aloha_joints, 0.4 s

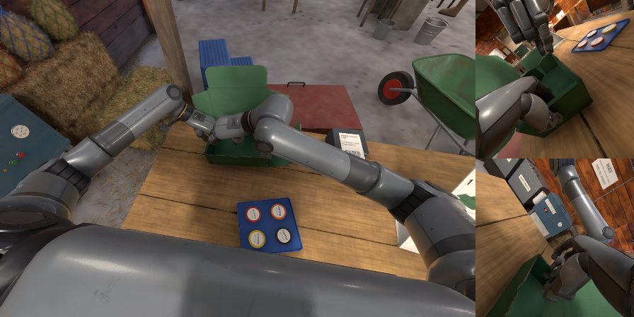R joints 41 35 -58 118 53 -53 -22, 463 106 150, 29 17 -94, -10 98 15, 36, tips 17 11 122, 27 81 123, 6 44 74, -13 40 65. L joints 25 48 -30 93 96 -72 -69, 526 177 51, 1 -17 -99, 3 99 -17, 3, tips 17 -36 123, 24 -56 123, 6 -55 122, -14 -44 56. Torso joints 716. Base. Head 9 59. Camera 114 11 635, 51 8 -86, 15 -99 0
[0.443, 0.834, -0.518, 1.614, 1.680, -1.251, -1.207, 0.03, 0.017, -0.036, 0.123, 0.024, -0.056, 0.123, 0.006, -0.055, 0.122, -0.014, -0.044, 0.056, 0.713, 0.604, -1.012, 2.063, 0.925, -0.926, -0.385, 0.37, 0.017, 0.011, 0.122, 0.027, 0.081, 0.123, 0.006, 0.044, 0.074, -0.013, 0.040, 0.065, 0.716, 0.000, 0.000, 0.000, 0.153, 1.030]

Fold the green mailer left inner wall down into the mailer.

[0.411, 0.781, -0.443, 1.495, 1.823, -1.286, -1.354, 0.01, 0.021, -0.067, 0.108, 0.023, -0.043, 0.118, 0.006, -0.046, 0.118, -0.014, -0.043, 0.056, 0.632, 0.842, -0.827, 2.105, 1.328, -0.930, -0.596, 0.34, 0.018, 0.015, 0.120, 0.027, 0.078, 0.121, 0.006, 0.044, 0.073, -0.013, 0.040, 0.065, 0.716, 0.000, 0.000, 0.000, 0.153, 1.030]
